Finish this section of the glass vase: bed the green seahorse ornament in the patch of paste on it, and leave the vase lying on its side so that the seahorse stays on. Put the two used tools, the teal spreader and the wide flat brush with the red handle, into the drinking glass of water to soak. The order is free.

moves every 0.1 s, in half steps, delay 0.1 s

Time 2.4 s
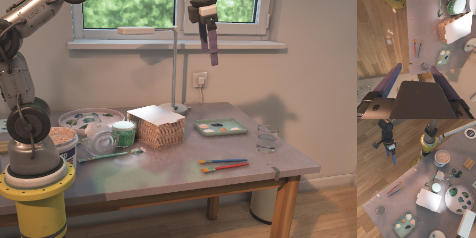C520 R526532471519594527479477595080e447490432

hold
R510510509
R525522522
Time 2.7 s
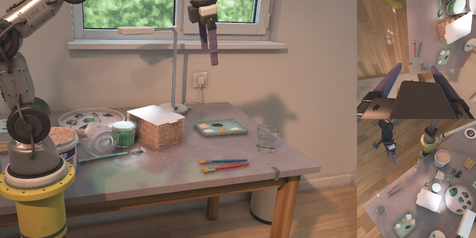C520 R526532471519594527479477595080e447490432

R538536536
R548546544501500497460
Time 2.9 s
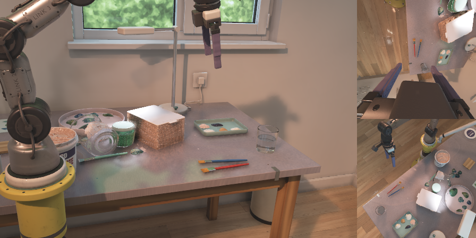C520 R529535474519595527479477595080e450492433

R551550545502500490460
R546546539504500480460
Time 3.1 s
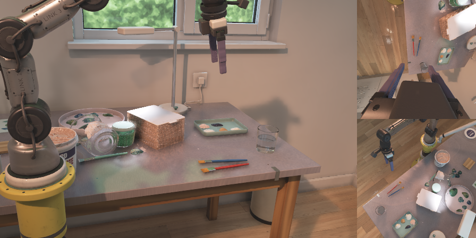C520 R535541479520594527479477595058e455494436

R540542535507502473471
R538540531508502468500
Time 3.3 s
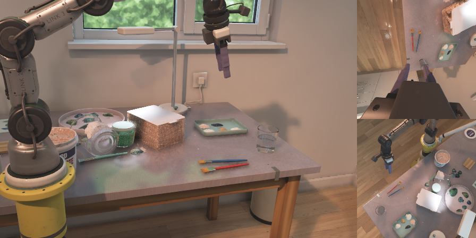C520 R540546483528592529477477595030e456496437

R538546531507500466500
R539554533507500466500
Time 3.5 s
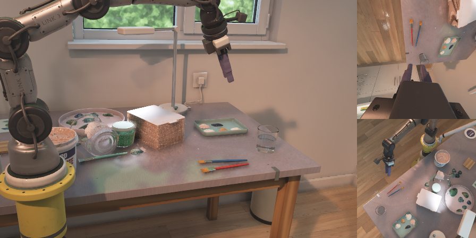C520 R543550486536588531476477594022e454498438

R538564531504502470500
R537572529501502473500
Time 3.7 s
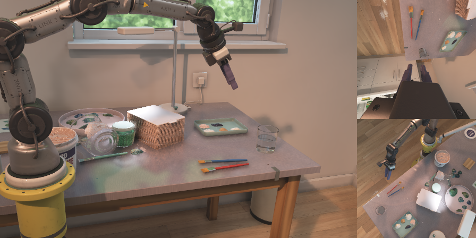C520 R549557491549580533472479594022e452501438

R534582527498502481500e514546518
R528588525495500489500
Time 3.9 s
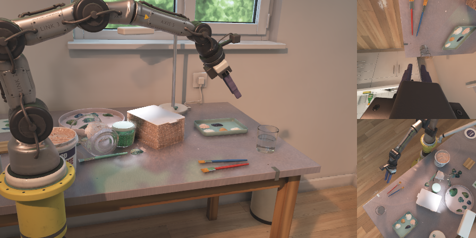C520 R553566494557576532471481594022e453505440

R523592518492500497500
R517594514487498506500
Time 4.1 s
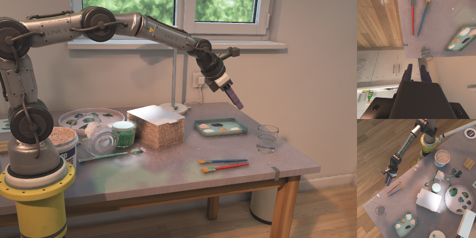C520 R556576496559575531470485594022e456511442

R512592512484498514500
R508588507483498521500
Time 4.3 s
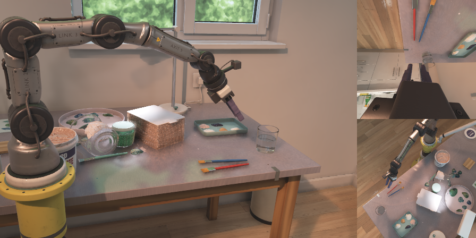C520 R557587498556579527470489595022e460515446

R506582504483496525500
R503574501482496528500
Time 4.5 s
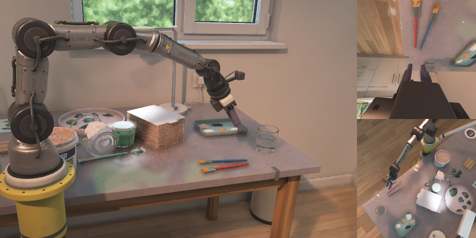C520 R558594499551583523470492595022e466519450

R500566500482496528500
R498562501484496527500
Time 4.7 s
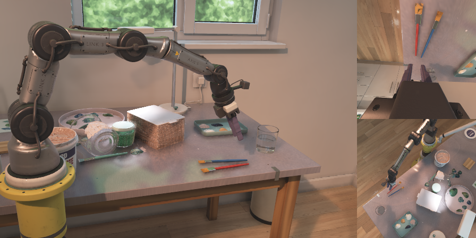C520 R558602499541590517470495595022e473523453

R500556500487496521500e540548521
R502548499492498512500e528544514
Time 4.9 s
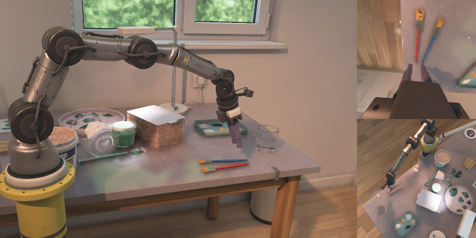C520 R558611499529595511468499595022e479528457

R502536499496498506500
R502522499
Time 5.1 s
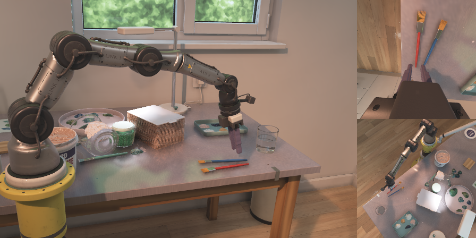C520 R559615499526596509468500595022e482533458

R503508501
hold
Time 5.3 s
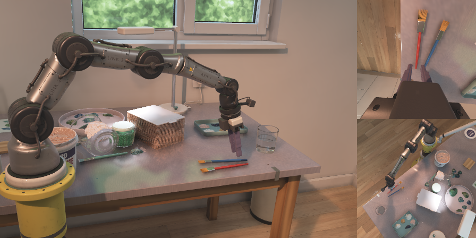C520 R559618499525597508467500594022e483535459

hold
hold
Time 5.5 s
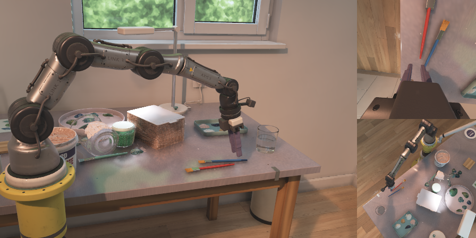C520 R559618499525597509467500594022e483535459

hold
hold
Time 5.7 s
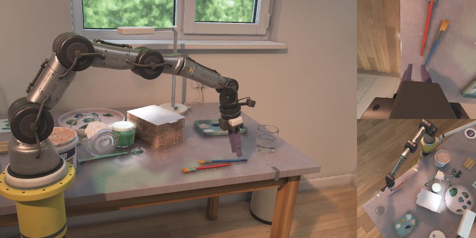C520 R559618499525597509467500594022e483535459

hold
R468502497500502500500
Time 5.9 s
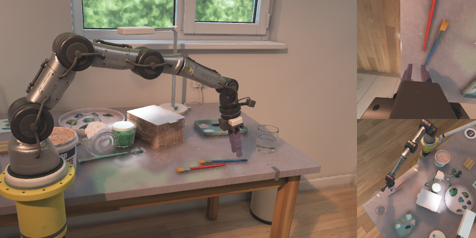C520 R559618499525597509467500594022e483535459

R438506495500504500500
R425508494500504500500
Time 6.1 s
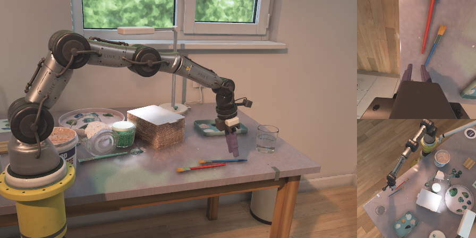C520 R554618498525596508468500595022e481533458

R424508492501504502500
R438512495501504502500
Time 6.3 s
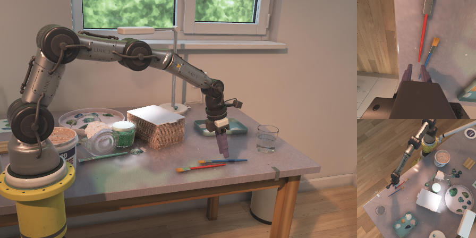C520 R546619498525596508469500595022e475530457

R457514497
R478508499498500501500
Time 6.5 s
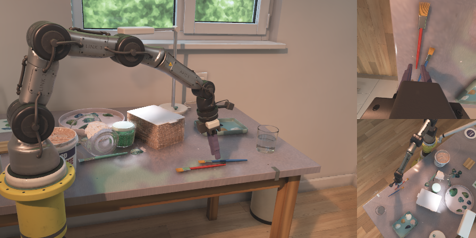C520 R541620497525596508471499596022e471527456

hold
R500500500
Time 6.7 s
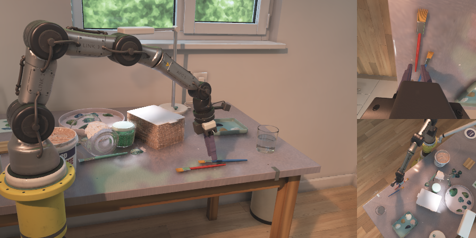C520 R538621497525597508471500596022e469526456

hold
R500502500
R503514501
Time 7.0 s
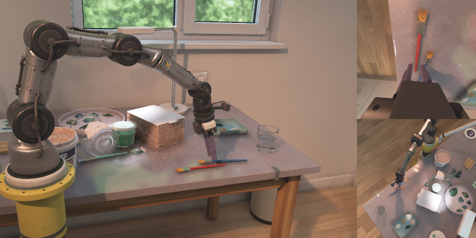C520 R538621497525597507471500596022e469526456

R503526501
R503532501
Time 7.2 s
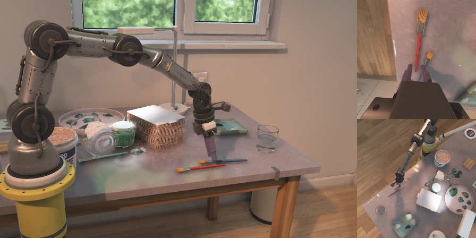C520 R538622497525597508471500596022e469527456

R503534503
R503526503
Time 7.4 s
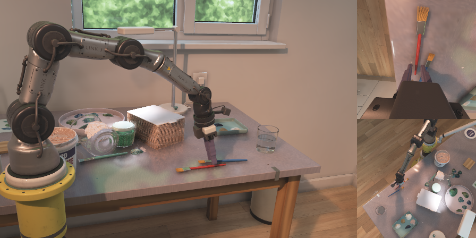C520 R538626497525597507471500596022e470529457

R503514501
R502506499
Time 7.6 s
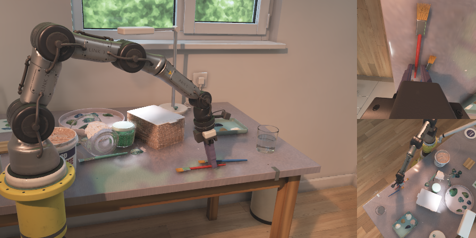C520 R539629498525597507471500596022e471531458

hold
hold
